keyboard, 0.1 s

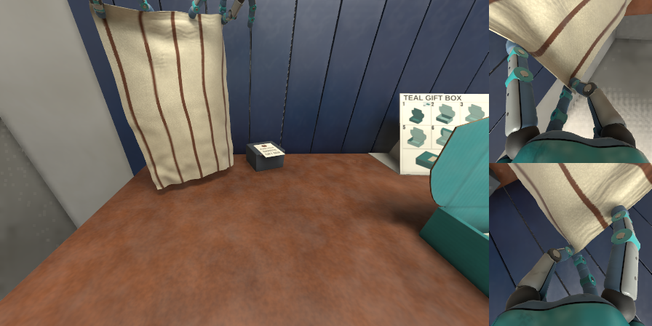R -49 -121 508, -42 60 68, -32 -80 51, 0, tips 0 1 123, 76 0 122, 0 9 126, -75 0 122. L -258 -111 384, -42 62 66, 33 78 -53, 0, tips 0 8 126, 83 0 119, 0 -4 127, -84 0 118. Base. Head 0 28. Camera 323, 0 47 88, 100 0 0

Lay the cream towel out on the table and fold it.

-
